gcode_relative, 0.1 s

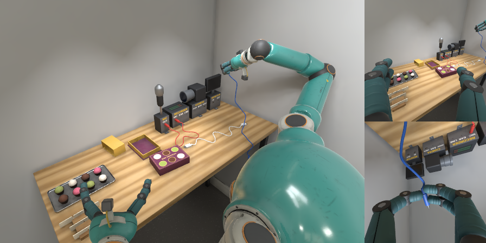R 461 -436 322, 72 -38 -59, 49 87 4, 3, tips 0 -13 130, 12 4 132, -12 11 132. L 358 301 257, 77 -63 -7, -64 -77 -8, 126, tips 0 75 145, 12 -74 147, -12 -74 147. Base. Camera 1 481 669, 54 -66 -53, -78 -62 -2

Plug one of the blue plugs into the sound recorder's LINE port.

T1 G91 G1 X-5.2 Y-2.0 Z18.3 A-1.2 B-2.5 C-0.4 S0.0
